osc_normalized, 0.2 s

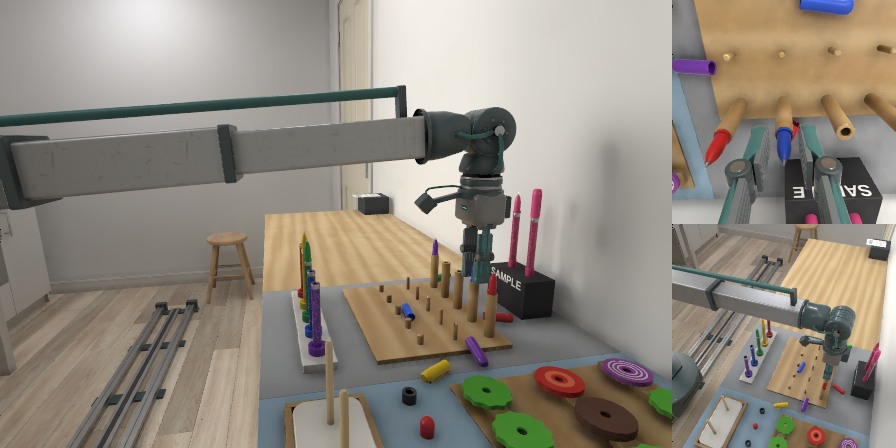R 1020 -43 919, 0 0 -100, -2 100 0, 24. Base. Camera 701 -599 1141, 15 96 -22, 99 -15 -2

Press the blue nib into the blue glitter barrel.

[0.000, 0.000, 0.000, 0.000, 0.000, 0.000, 1.00, 0.000, 0.000, 0.000]
